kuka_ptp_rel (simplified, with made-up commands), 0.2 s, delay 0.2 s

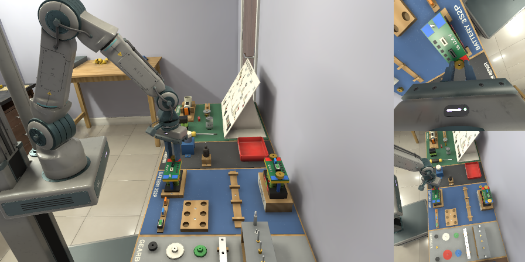R joints 31 22 28 126 -16 35 138, 449 -45 93, 0 1 -100, -77 64 0, 23. Torso joints 490. Base. Camera 439 -854 623, 11 87 -48, 99 -16 -6

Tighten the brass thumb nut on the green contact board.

PTP_REL {A1 -1.10, A2 -0.23, A3 -1.27, A4 0.18, A5 0.88, A6 -0.51, A7 4.59}
GRIP(11.8)
